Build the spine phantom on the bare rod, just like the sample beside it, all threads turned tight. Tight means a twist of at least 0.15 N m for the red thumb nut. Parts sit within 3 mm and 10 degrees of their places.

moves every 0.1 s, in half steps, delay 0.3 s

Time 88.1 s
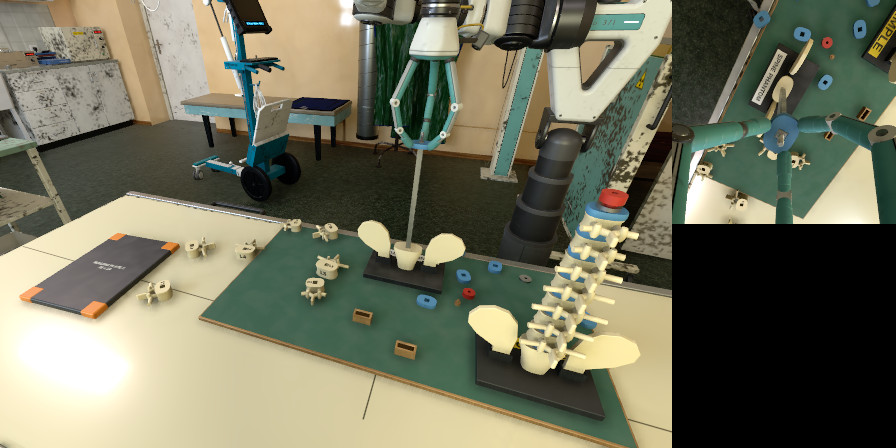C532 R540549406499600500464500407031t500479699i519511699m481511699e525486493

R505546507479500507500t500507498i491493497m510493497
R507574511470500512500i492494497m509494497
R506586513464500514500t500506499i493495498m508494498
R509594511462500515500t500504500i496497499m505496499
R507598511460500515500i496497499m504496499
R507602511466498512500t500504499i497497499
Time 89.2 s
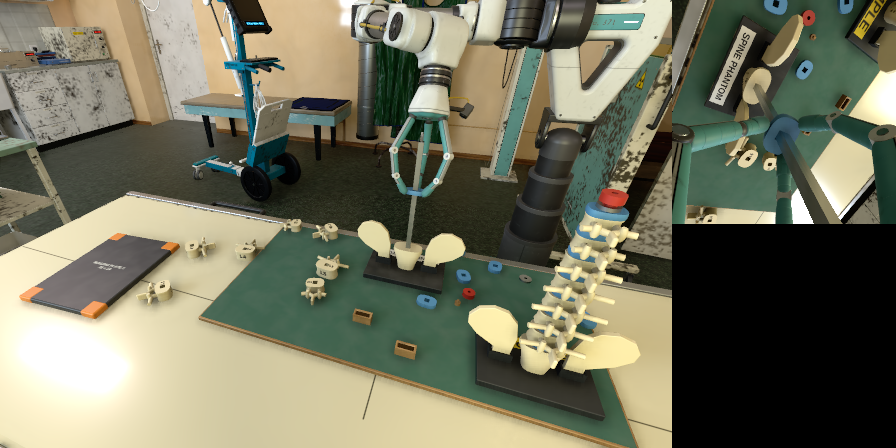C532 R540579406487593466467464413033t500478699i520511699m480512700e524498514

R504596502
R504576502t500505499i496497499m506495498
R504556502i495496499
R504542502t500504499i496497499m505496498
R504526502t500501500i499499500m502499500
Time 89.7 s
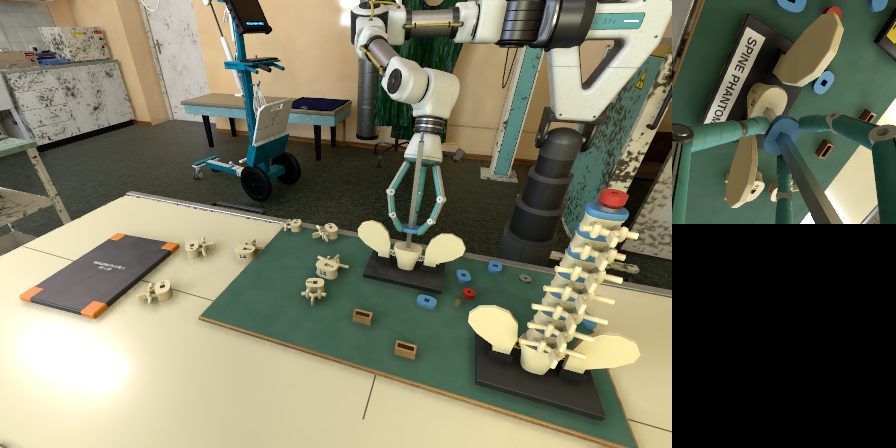C532 R540601406486593465467463413033t500478700i520511699m480512700e524501510

Rt500499500i501500500m499500500
Rt500498500i502500500m499500500
Rt500497500i502500500m498500500
Rt500496500i502501499m498501499
Rt500494500i504502500m496502500
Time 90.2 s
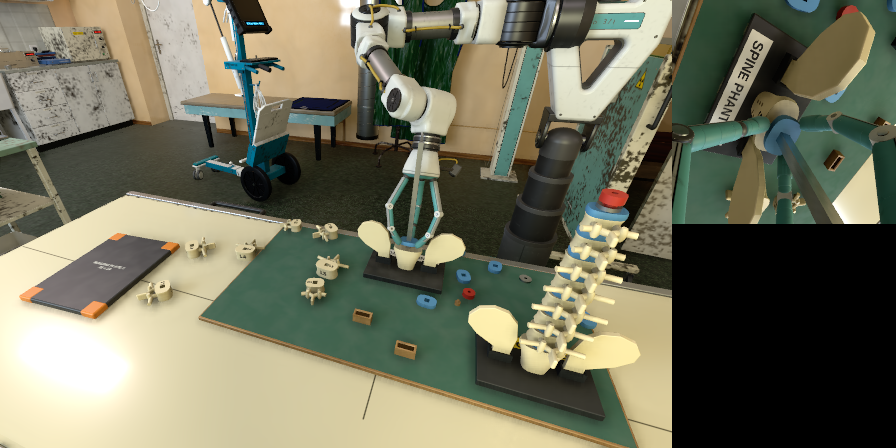C532 R541607406486593465467463413035t500477699i521512700m478513700e524502508

Rt500496500i503502500m497501500
R502496500
Ri501501500
hold
R502496500
hold
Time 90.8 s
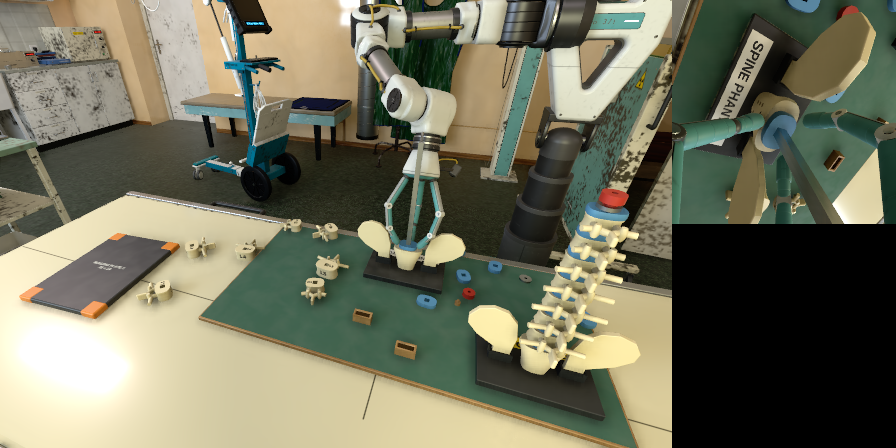C532 R540607406486593465467463413045t500471699i525514699m475514700e524502508

R500496500
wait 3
R505474505
R508454517500504500500
R512464554503512494500
R509496594505522491500t500497500i502502500m498502500
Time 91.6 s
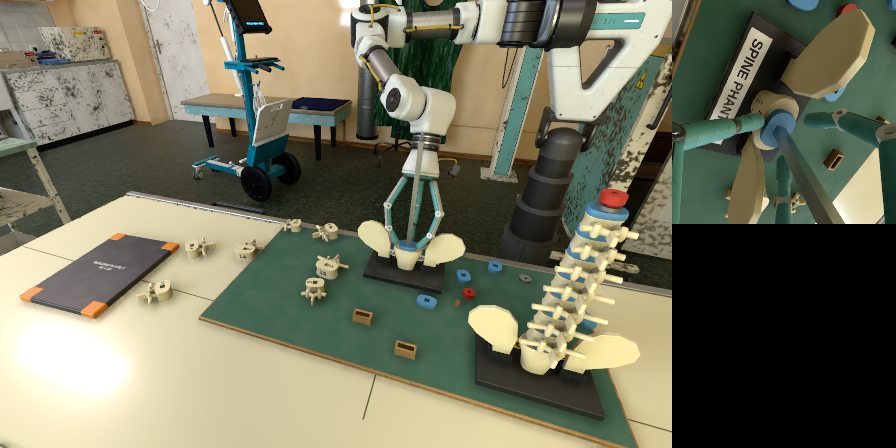C532 R540606406486593465467463413045t500471699i525514699m475514700e524502508

R487534621506532485500t500496500i503502500m497502500
R458554626506538483500t500497500
R420556611508542481500
R388546591510546481500
R361526562510548481500
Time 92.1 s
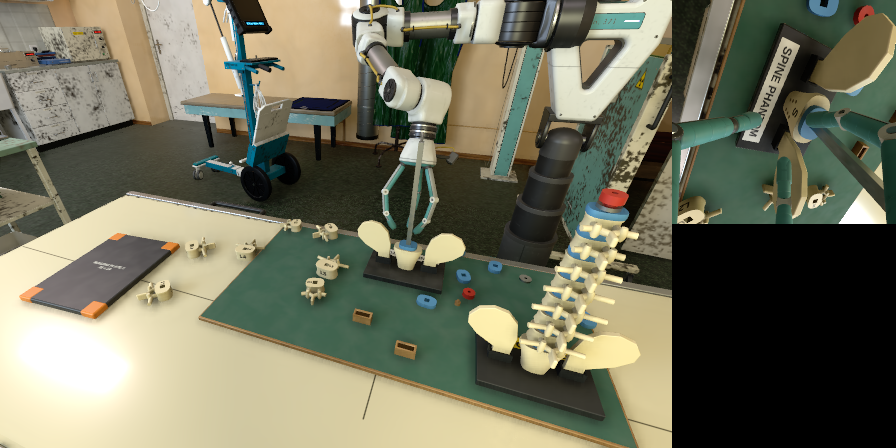C532 R539606423488595470452468419052t500467699i528516699m472516700e526502524

R347508536510550483500
R340492503512552483500
R344480473512556483500
R359474436514562484500e471500376
R381472405516568484500e475498340
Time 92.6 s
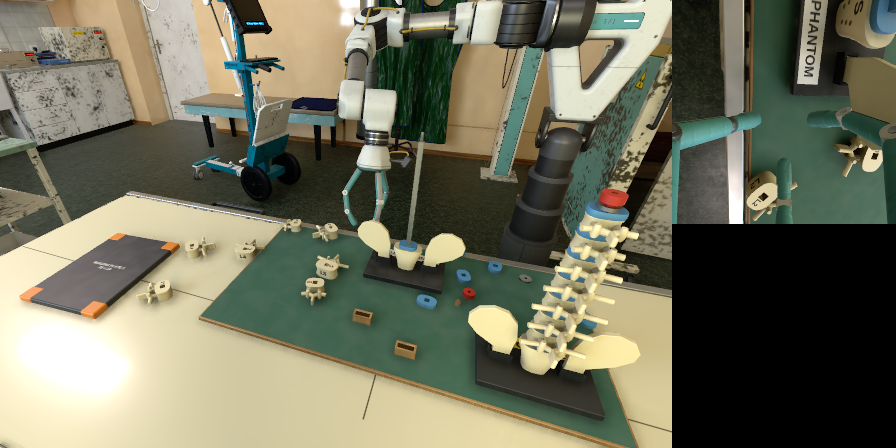C532 R512612436492598480424481438052t500467699i528516699m472516700e528503530

R425480376520572486500e484498305
R467492361519570490500
R505504374517560494500
R522510402513546496500
R523506442
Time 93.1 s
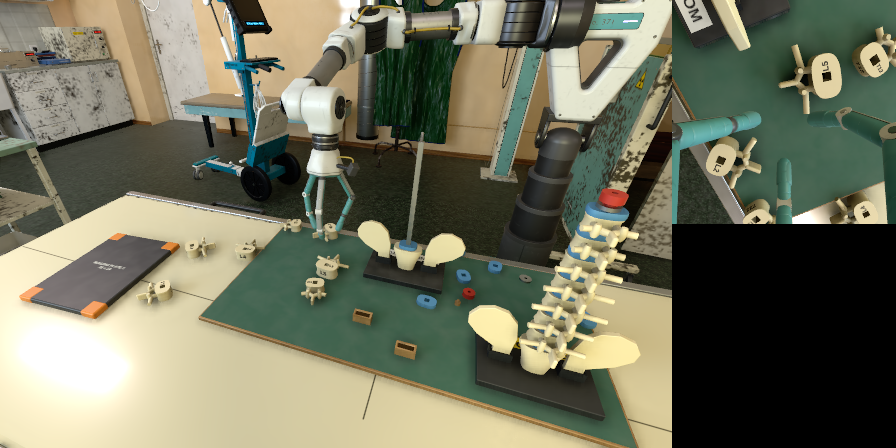C532 R491609418499600494403498477052t500467699i528516699m472516700e524503499

R513502473502514500500
hold
hold
hold
hold
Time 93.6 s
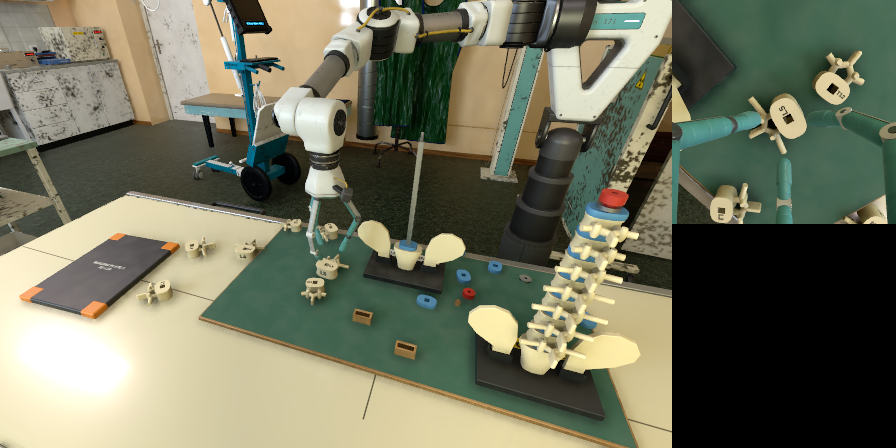C532 R493611405500600500400500498052t500467699i528516699m472516700e526504482

R504496502
R504500502
R504518502
R504538502
R504548502
R502546502
R502540502
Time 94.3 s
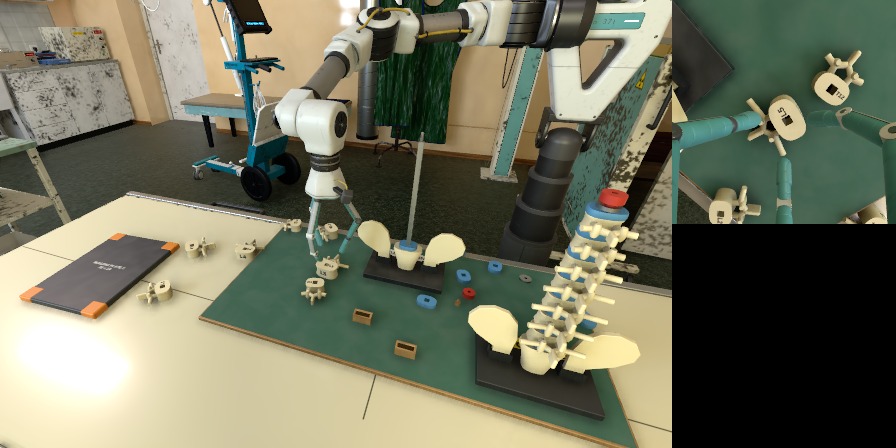C532 R494614405500600500400500498052t500467699i528516699m472516700e526506482

R504534502
R504522500
hold
hold
Rt500503500i498499500m503498500
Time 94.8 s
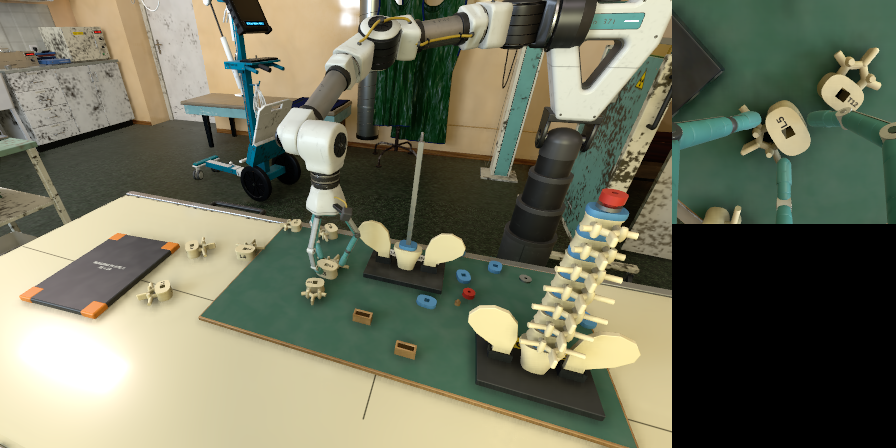C532 R493623405500600500400500498052t500468699i528516699m472516700e527510480

Rt500505500i496498500m504497500
Rm504497500
Rt500505500i496498500m504497500
Rt500505500i496497500m504497500
Rt500501500m500499500
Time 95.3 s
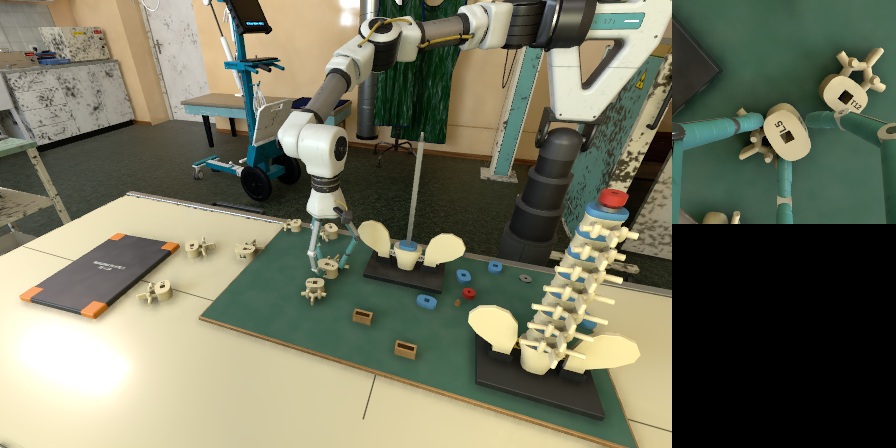C532 R493623405500600500400500498044t500472699i525515699m476514700e527510479

Rt500502499i497498499m504497499
Rt500507498i491495497m510494497
Rt500512497i487492496m516492495
Ri486492496
hold
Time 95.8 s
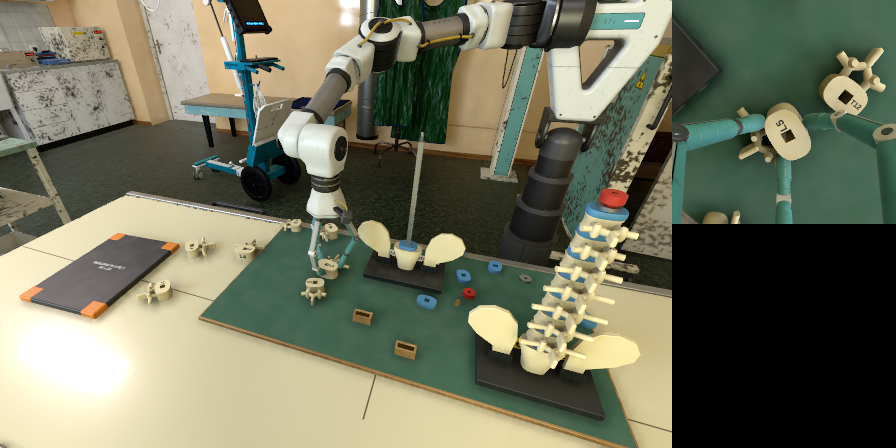C532 R493623405500600500400500498039t500474699i523514699m478512699e527510479

Ri485491495m513495496
Ri486491496
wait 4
R502494502m514496497
hold
hold
hold
R504472500500504500500
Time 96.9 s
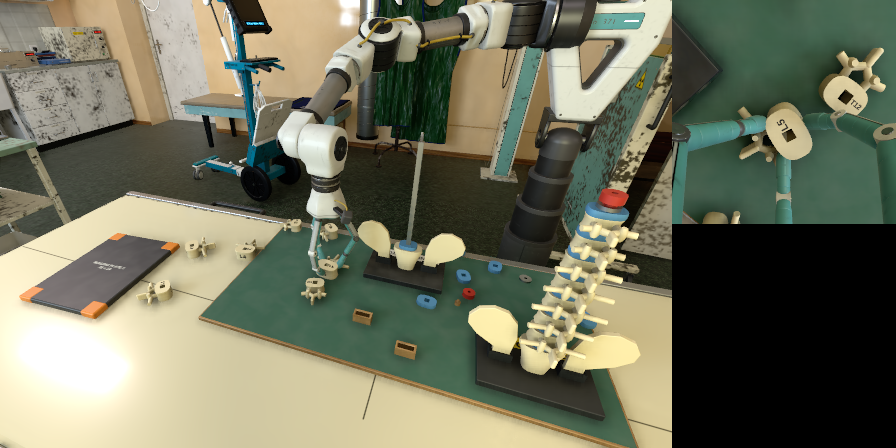C532 R493623405500600500400500498038t500476699i524514699m479512699e527510480

R504450500500512500500
R506428499500534500500
R508420497502556500500
R511416495502576500500
R513418492502586500500e499464506
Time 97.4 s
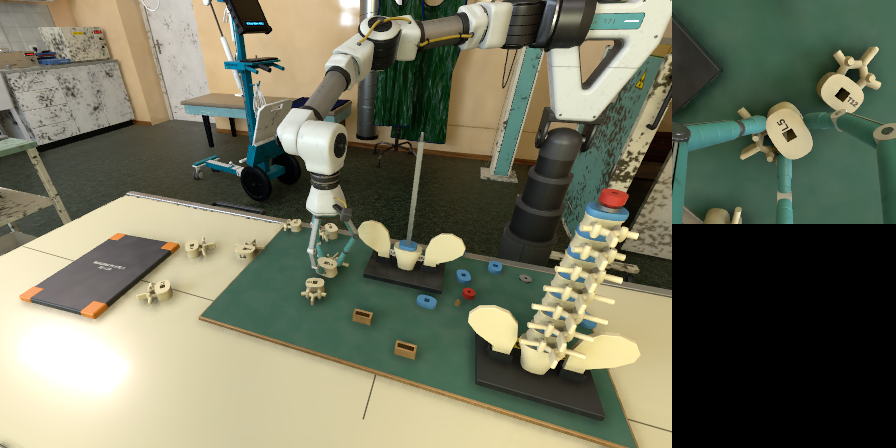C532 R493619405500600500400500502038t500476699i524514700m479512699e526507481

R517418492500592500500e497466506
R521420491500592500500t500508498i485492495m513497496e498468502
R523418491502594500500e500470502
R526416489502594500500e500466498
R528414489502594500500
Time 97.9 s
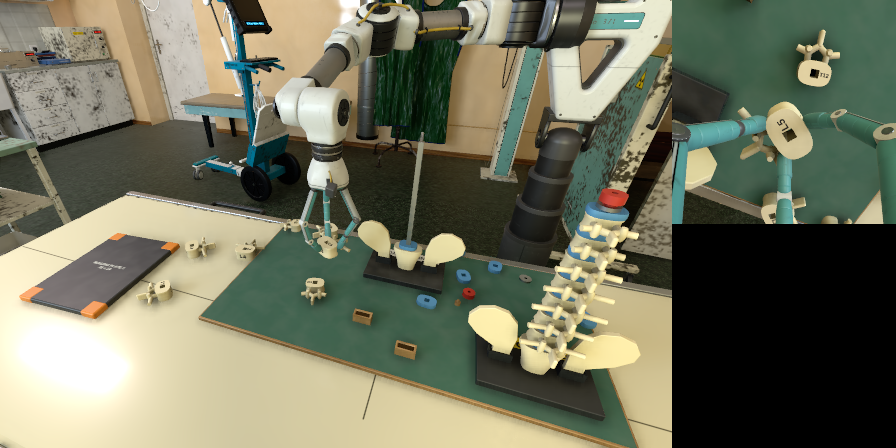C532 R495603404500600500415500553038t500476699i524514700m479512699e525500484

R530412488500594500500
R534408488500592500500
R538406489502592500500
R542402487502592500500
R546398486502594500500
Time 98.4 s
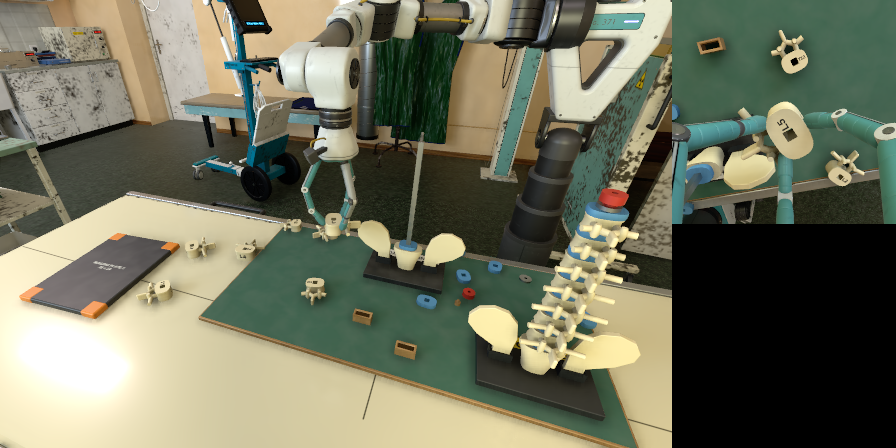C532 R500587401500600501464500593038t500476699i524514699m480513699e525493485

R552394486502594500500
R558392489502594500500
R568388490502594500500e508454499
R576386491502594502500t501507498i484492495m511496497
R584384492502594502500
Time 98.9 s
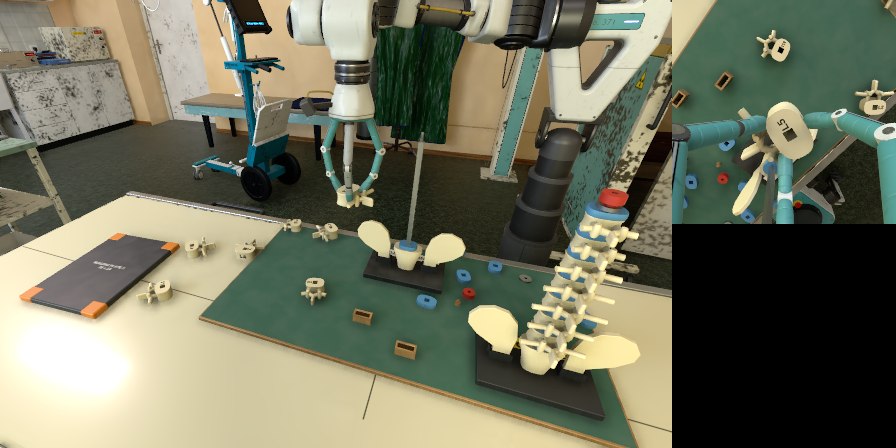C532 R508567398501600501528499596038t500476699i524514699m480513699e526486486

R591388497502592502500
R598398504502592500500
R601410510502588500500
R591432513502576500500
R573452513502560500500
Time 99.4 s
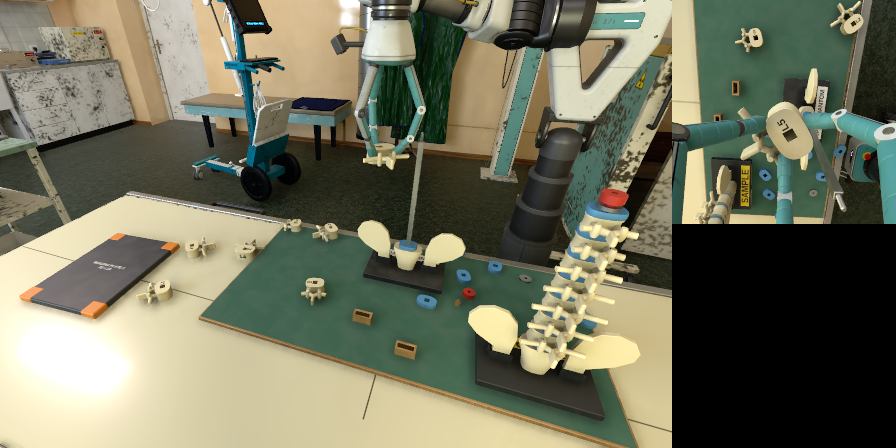C532 R524545397500600501580499560038t500476699i524514699m480513699e528476485

R545474510500538500500
R524488505
hold
hold
hold
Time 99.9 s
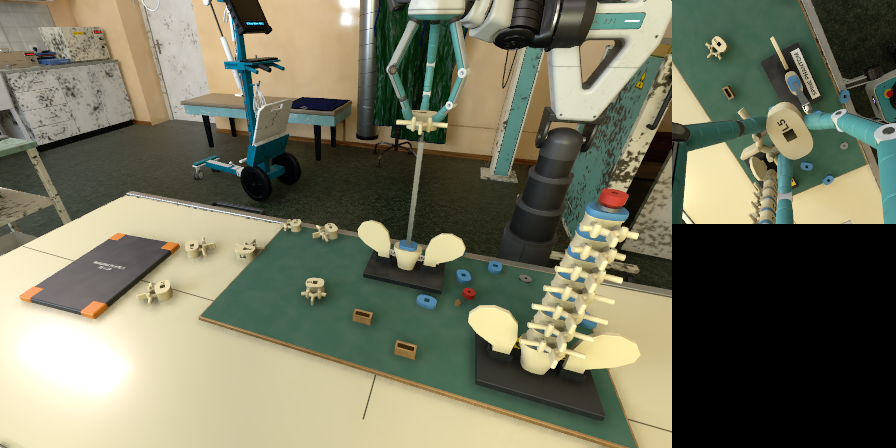C532 R538534399500600502598500519038t500476699i524514699m480513699e529472486

hold
hold
R504498502
Rt501507499i483492495
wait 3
R506502521498502500500e495504524
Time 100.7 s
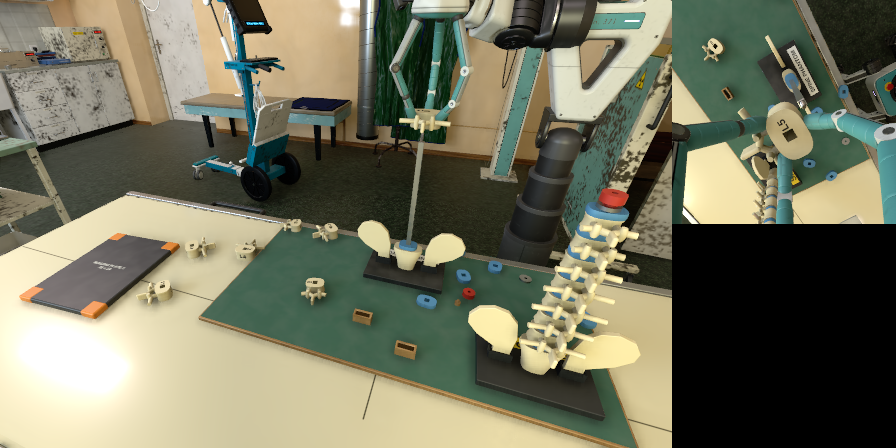C532 R539534399500600501598499518038t500476699i524514699m479513699e529472486

R508508537498502502500
R509512543496502501500
R508516533
R506522519
R505528507t501507498m512497497
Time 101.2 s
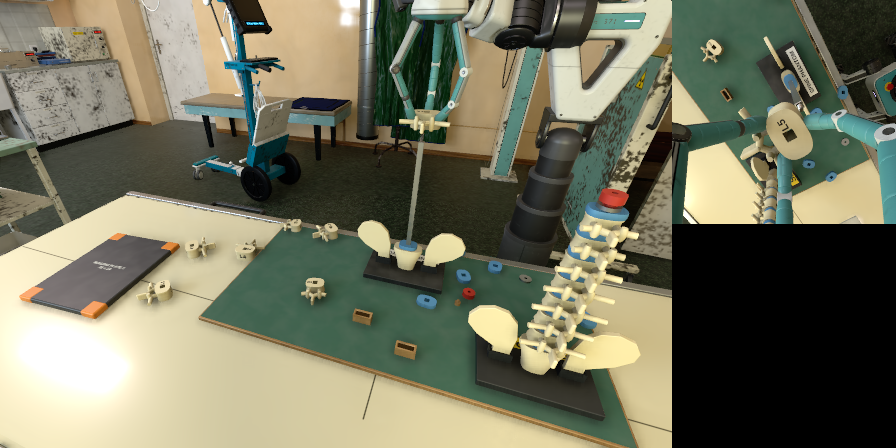C532 R539536403500600500599500517038t500476699i524514699m479513699e528473490

R504530502
R504530502
R502530502
R504530502
R504520502
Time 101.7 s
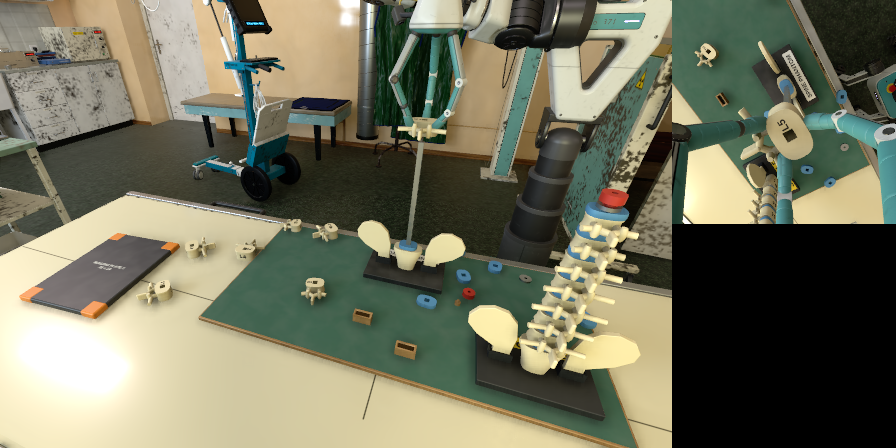C532 R540541405500600500599500517038t500476699i524515699m479513699e527476493

hold
hold
hold
R504522502492500503500t501506498i485492495m511498497
R503548506483500506500t501504499i487493496m510498498
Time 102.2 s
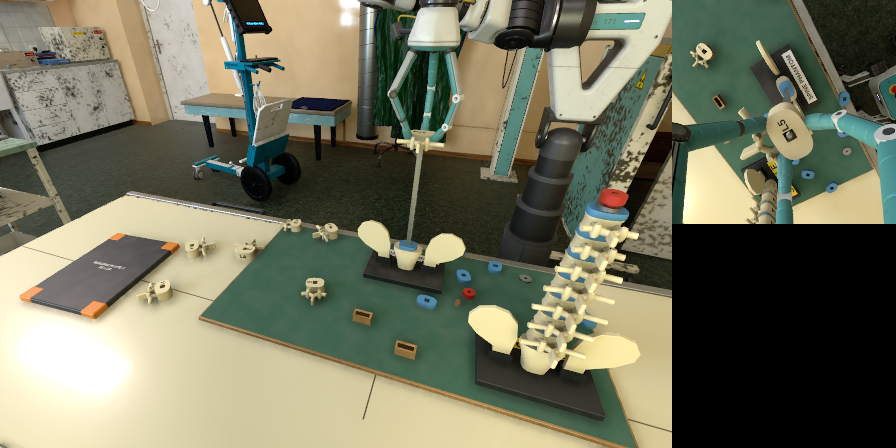C532 R540546405500600500599500517038t500476699i524515699m479513699e527478493

R505574509474500511500i488494496m508498498
R505588511468500512500t500503499i489494497
R507596511464500514500i490495497m507498498
R507600511464500514500t500503499i491495498m507499498
R505602509464500512500e501550575
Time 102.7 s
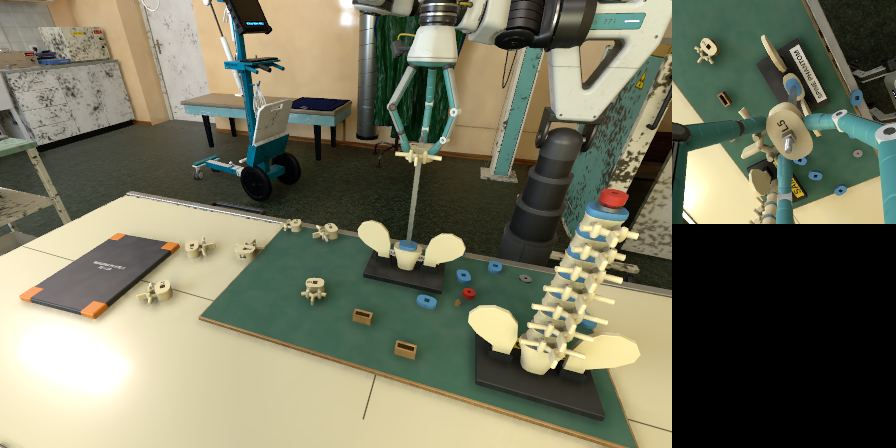C532 R540555405495599488598507517039t500476699i524515698m479513699e525483500

R505602509469500510500i492495499
R505606505477500507500
R505612505t500503500m506499499
R504618502
R504616500
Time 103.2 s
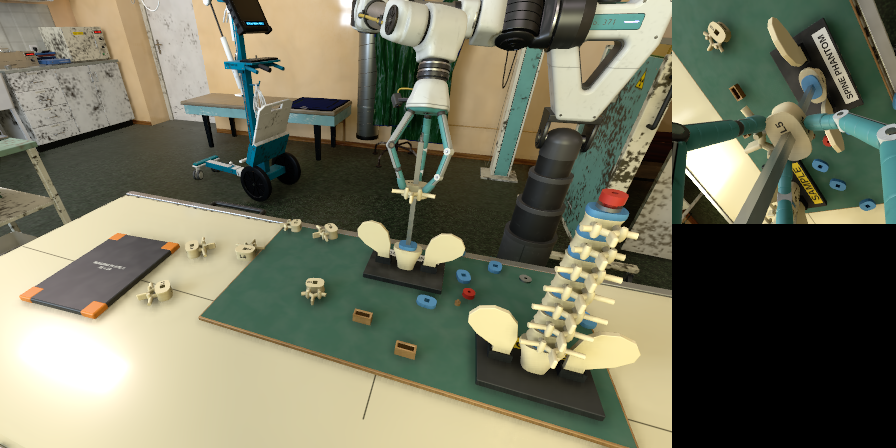C532 R540576405488593467597518514040t500475699i524515699m478513699e524493513

R504600500
R504580502
R504558502
R504542502t500502499i494495499m504500499
R504526502t500501500i498499500m502500500
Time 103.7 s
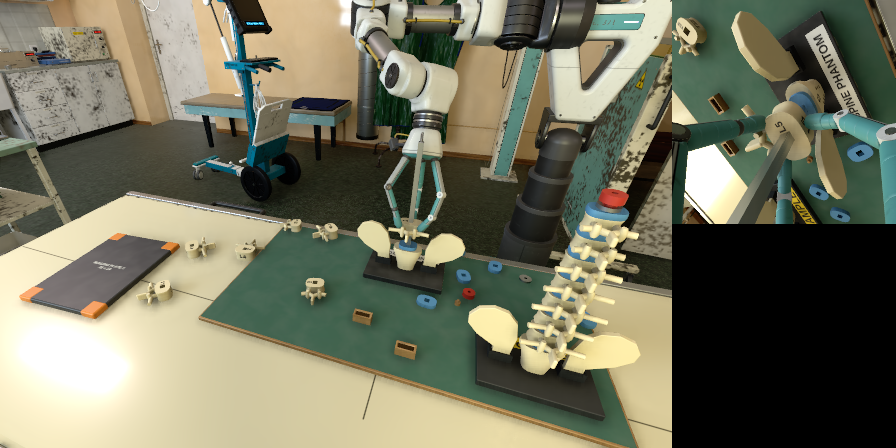C532 R540598405487593465597519513040t500475700i524515699m478513700e524496508

Rt500499500i501500500m500501500
Rt500499500i501501500m499501500
Rt500498500i501501500m498502500
Rt500498500i502501500m497502500
Rt500493500i505503500m493505500
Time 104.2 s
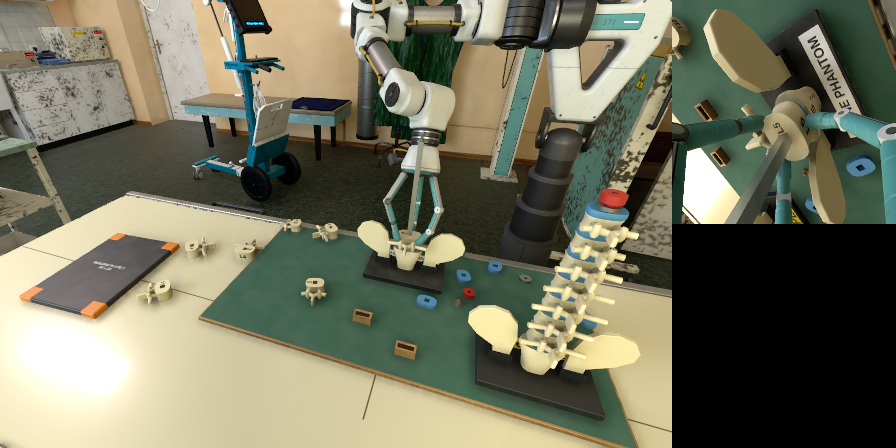C532 R540604405487593464597519513043t500473699i527516699m477513700e524497506

Rt500488500i508504500m489507500
Rt500487500i506503500m488507500
Rt500490500i502500500m490505500
Rt500494500i499499500m493502500
Rt500503500i496497500m503496500
Rt500509499i494496499m510493499
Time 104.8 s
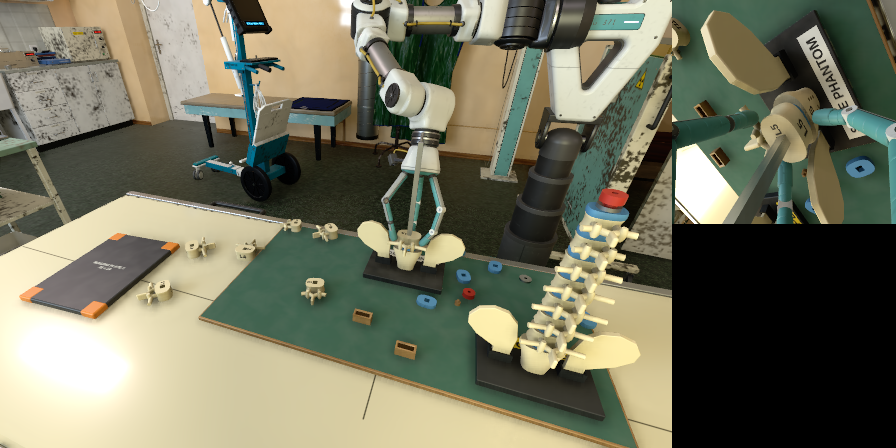C532 R540604405487593465597519513065t500461699i534520699m468520699e524497507

hold
R502498500t500506499i496497499m508496499
Rt500502500i498499500m501500500
Rt500495501i505503501m494504501
hold
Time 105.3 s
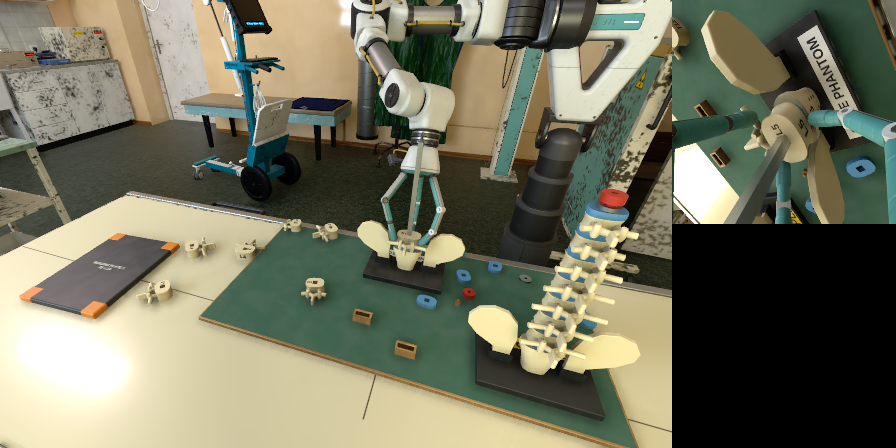C532 R540604405487593465597519513051t500466698i528516698m473515698e524497506

Rm494503501
R502484500t500498501m495502501
R502460500
R504432500t500501500
R504404500m501500500
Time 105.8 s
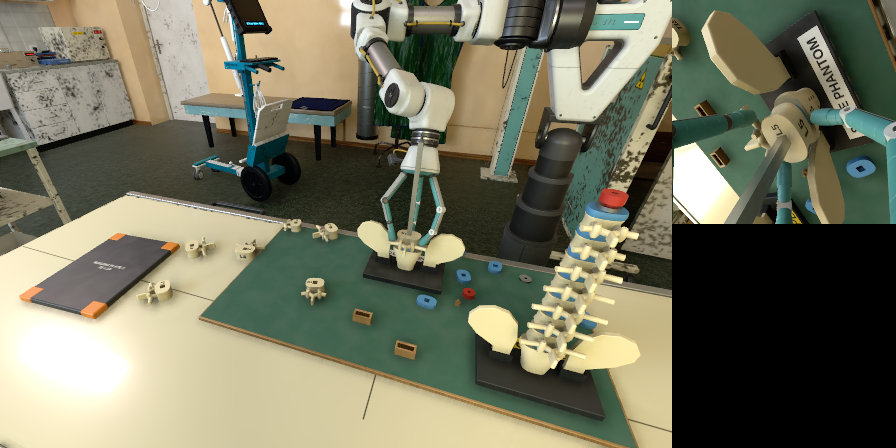C532 R540604405487593465597519513060t500462699i532518699m470518699e524497507

R504382502502498500500
R502358502502496502500
R501342504504490502500
R503334504505484505500
R514334500509472507500
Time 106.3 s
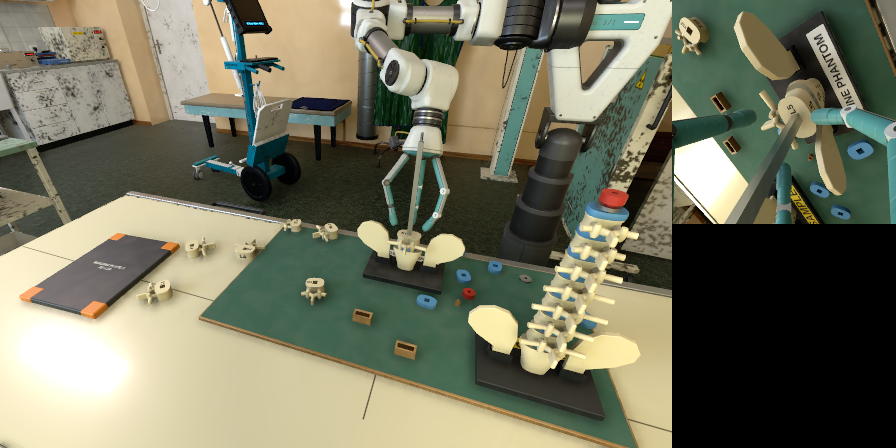C532 R540588405487593465597519514062t500463699i532518699m467519700e524496513

R529340492515458512500
R555362477518442516500t500505500i496498500m504497500
R582396460522428519500
R606436442524418519500t500505500m504497500
R626474429526414517500t500505500i496498500m505497500
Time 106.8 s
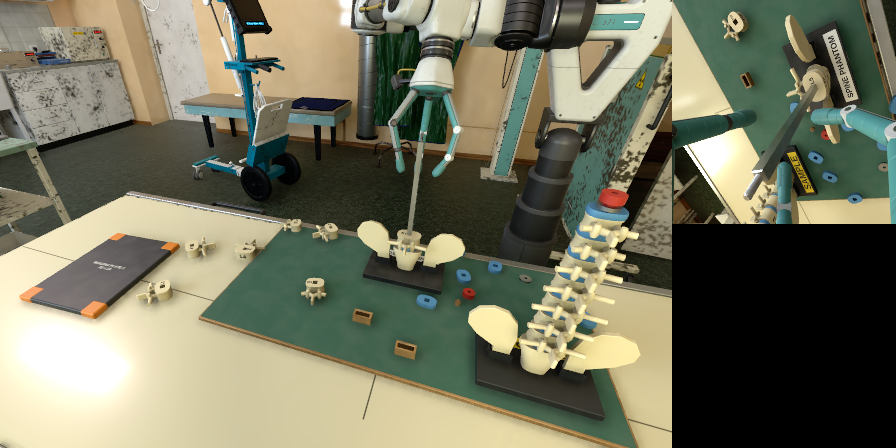C532 R542556405489594468592522531062t500463699i532518699m468519700e524490511

R637504420524414515500i496498500
R641526419523418511500t500501500i500500501m501500500e535460343
R641542419521422509500t500504499i495497499m506497498
R638556422517426506500t500501500i498499500m501500500
R636568426515430506500t500503499i495497499m505497499
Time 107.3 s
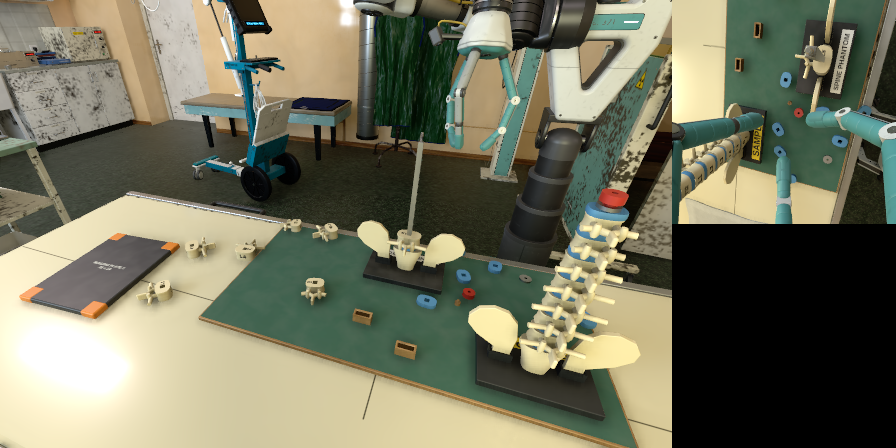C532 R564547393492597479557522579046t500471699i526515699m475514700e528478483

R632578430514434504500t500498501i501500501m498501501
R625586435514438504500e568528369
R620596438512440501500e569538382
R613608445510444499500i501501500
R607618453510446499500
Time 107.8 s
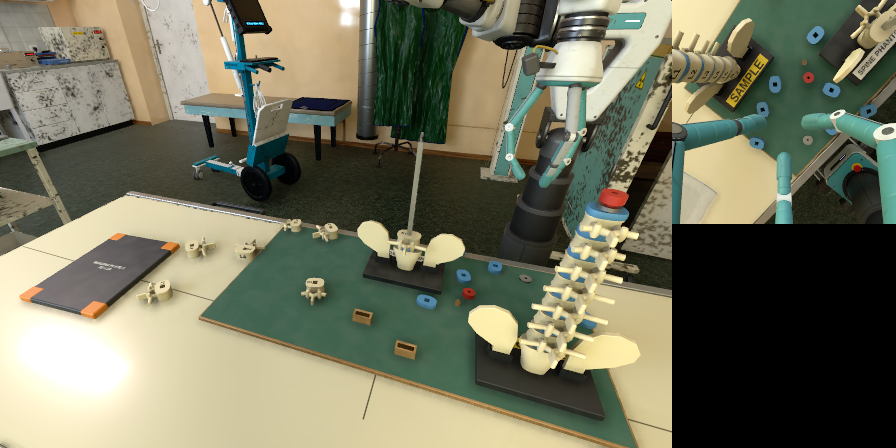C532 R591560378496599489511512599041t500473699i523513699m478513699e540479452

R597630462508450499500
R587638468506454499500
R575644479506460499500
R562648487504464499500
R549636496504470499500e547580463
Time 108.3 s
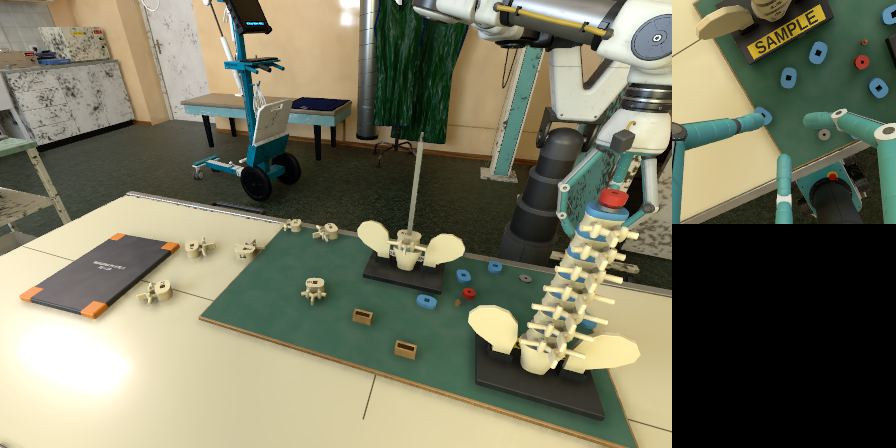C532 R613583368498600496472503596044t500471700i525514700m476514699e555491431

R536614500502478498500
R524578501500486498500
R514542502500492498500
hold
hold
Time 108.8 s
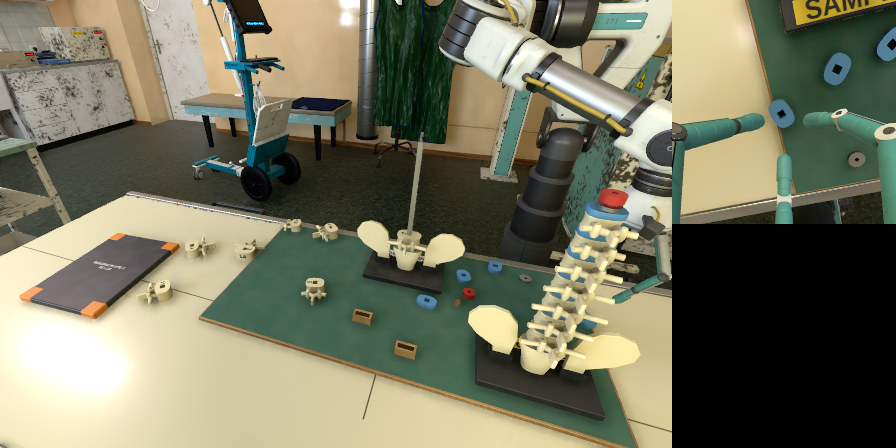C532 R624611366500600500452500588044t500471700i525514700m476514699e565506423

hold
hold
R502518502
R500538502500502500500
R500550502
R500548500
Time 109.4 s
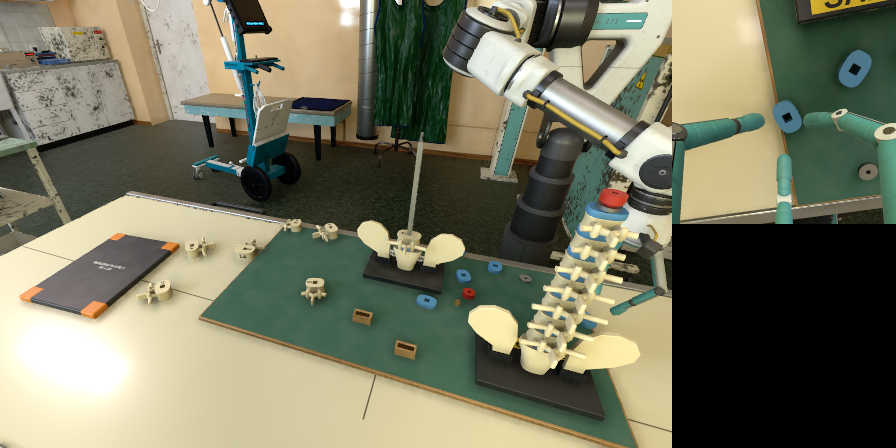C532 R625615366501600500450500586044t500471700i525514700m476514699e565508423

R502540500
R502536502
R502522500
hold
hold
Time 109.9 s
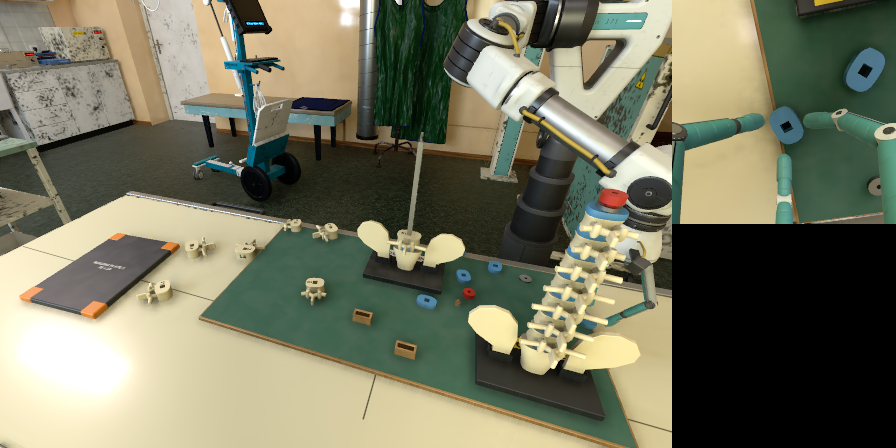C532 R624624366501600500451500587044t500471700i525514700m476514699e567513423

Rt500503500i497498500m502499500
Rt500506500i495497500m504497500
hold
Rt500506500i495497500m504497500
Rt500506500i495497500m504498500
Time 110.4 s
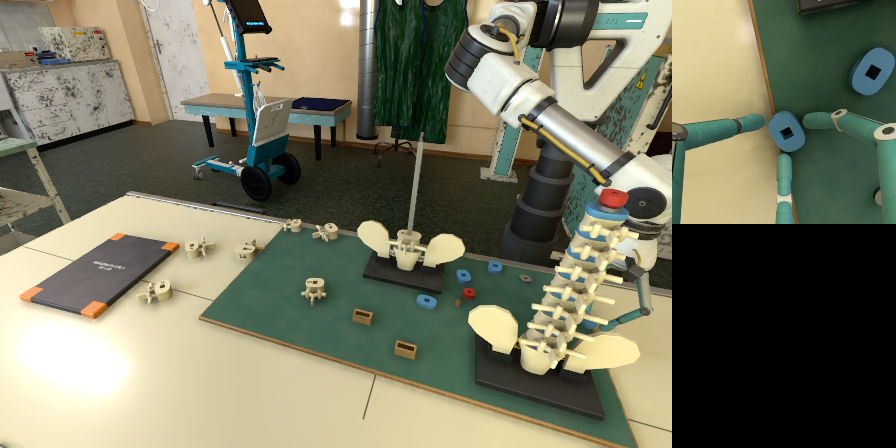C532 R624626366501600500450500587039t500474700i522513700m478513699e568514423

Rt500501500i499500500m501500500
Rt500504498i494496498m506497498
R502500502t500508497i488493496m511493496
Rt500512496i484490494m515491495
Rm514492495
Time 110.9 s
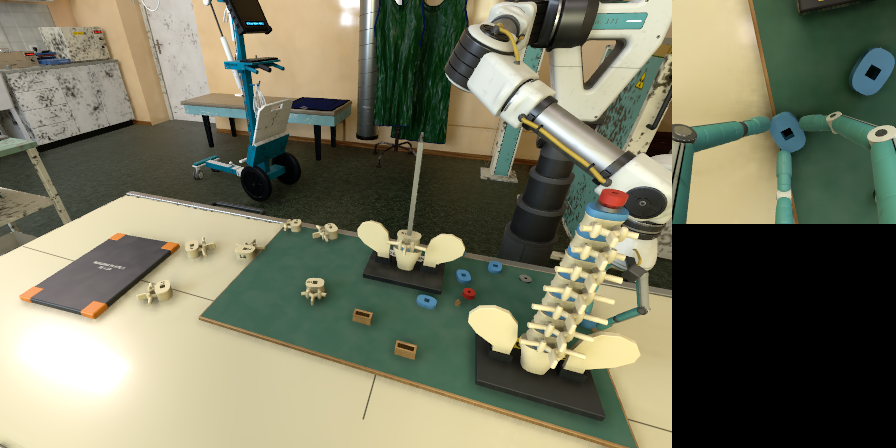C532 R624626366501600500450500587033t500478700i520512700m480511700e568514423

Ri485491495m513495496
Rm513498497
Ri485490495
hold
hold
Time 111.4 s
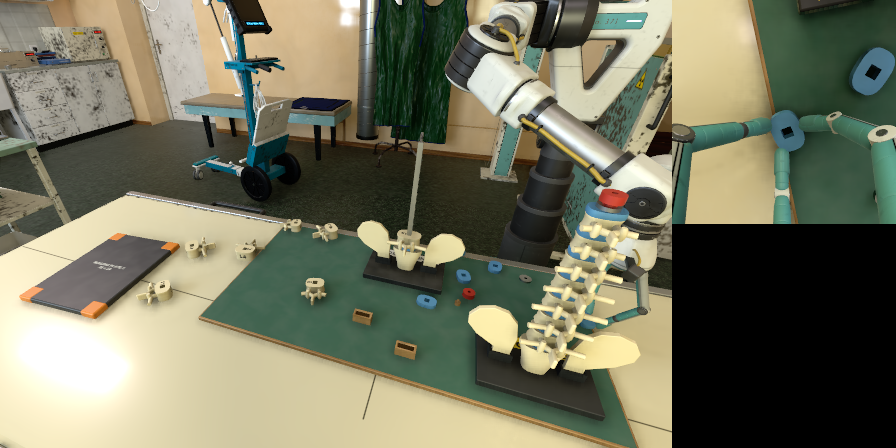C532 R624626366501600500450500587029t500480699i520512700m482508699e568514423

hold
Rt500509498m514498496
hold
R500500500
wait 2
R498478504500502502500
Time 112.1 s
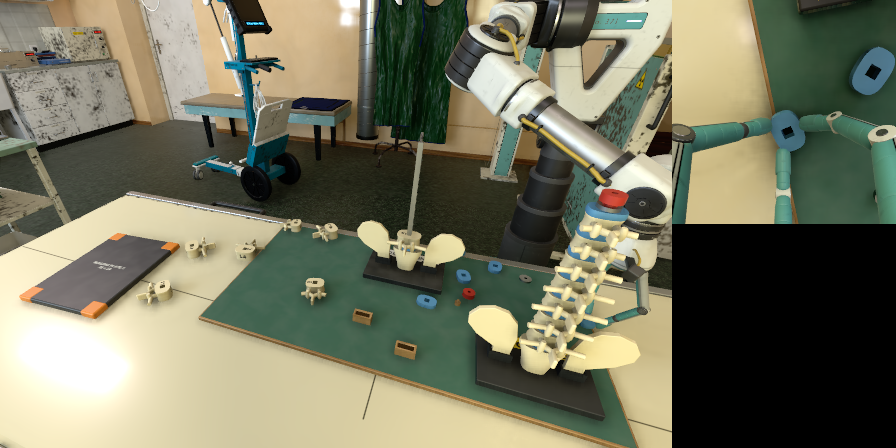C532 R624626366501600500450500587029t500480699i520512700m483509699e568514423

R489454507500508502500
R467424520500522500500i485489494m514498496
R443406537500538500500
R421394551500552498500
R410386558502562498500e410426576
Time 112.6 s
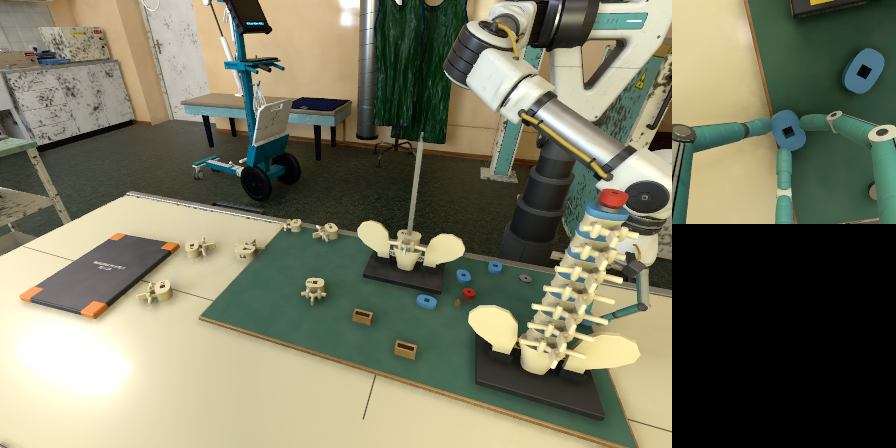C532 R622621367500600500454500589029t500481699i521512700m483510699e565511424

R408382559502566498500i482491494m511497497
R408380559502568500500
R410380561504570500500
R410378559504572500500
R410378559504572500500
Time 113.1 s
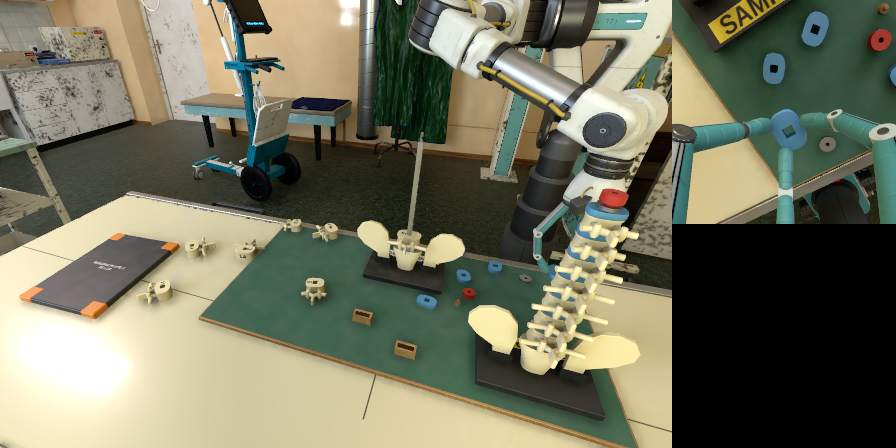C532 R605599377501600500493500600029t500481699i522512700m484511699e547496439

R408378557504572500500t501507498
R408378557504572500500e453454603
R408378557504574500500e459452606
R407378555504574500500i481491494m511496497
R405380553504574500500
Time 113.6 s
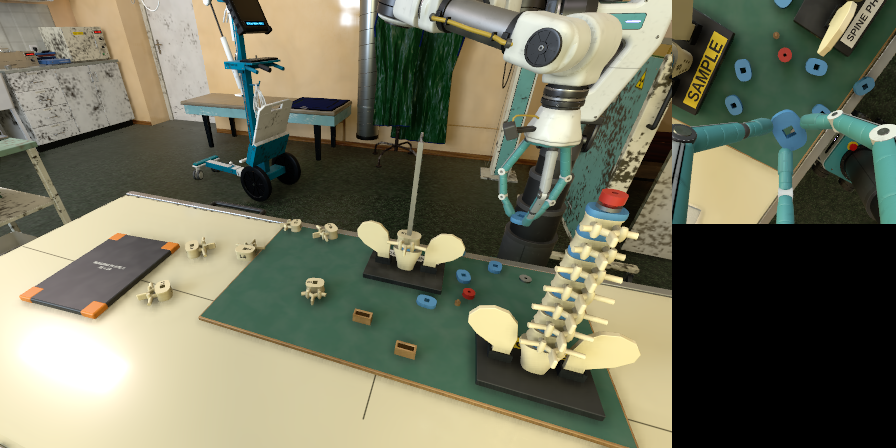C532 R586575389502600501542499591029t500481699i522512700m484511699e535486460

R401382550504574500500
R396388546504572502500
R388396541504570502500
R385408534504564502500
R396430524502550502500
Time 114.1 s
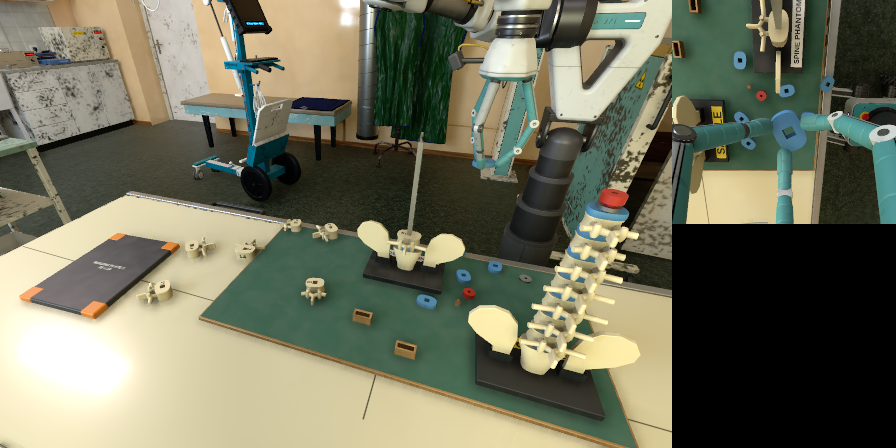C532 R566551399503600501582497558029t500481699i521513700m483511699e529479480

R418454512502534500500
R449476504502518502500t501506498m512498496
R476488501
hold
hold
